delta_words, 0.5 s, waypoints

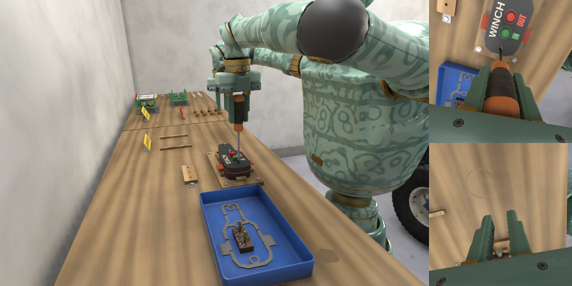R 22 227 1005, 1 100 0, 98 -1 21, 18. L 56 178 656, 0 100 -1, 96 0 28, 29. Base. Camera 375, -2 35 93, 100 5 0

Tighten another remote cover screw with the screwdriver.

R right 0 L right 1 down 4 cw 4 close 29 B500500500
